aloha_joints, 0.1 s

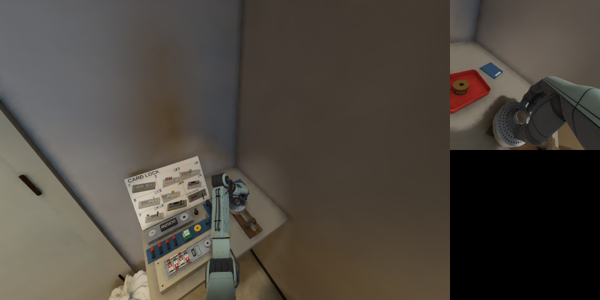R joints 4 29 88 -32 -95 51, 702 -139 975, 0 0 -100, 44 -90 0, 44, tips 23 24 149, 31 88 150, 7 87 150, -13 49 72. Torso joints 710. Base. Camera 119 -9 1711, 84 -8 -54, -10 -100 0
[0.066, 0.505, 1.528, -0.554, -1.662, 0.895, 0.38, 0.023, 0.024, 0.149, 0.031, 0.088, 0.150, 0.007, 0.087, 0.150, -0.013, 0.049, 0.072, 0.710, 0.000, 0.000, 0.000]

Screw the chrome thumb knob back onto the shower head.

[0.065, 0.520, 1.585, -0.559, -1.724, 0.858, 0.51, 0.020, 0.017, 0.149, 0.030, 0.095, 0.150, 0.008, 0.096, 0.150, -0.013, 0.048, 0.079, 0.710, 0.000, 0.000, 0.000]
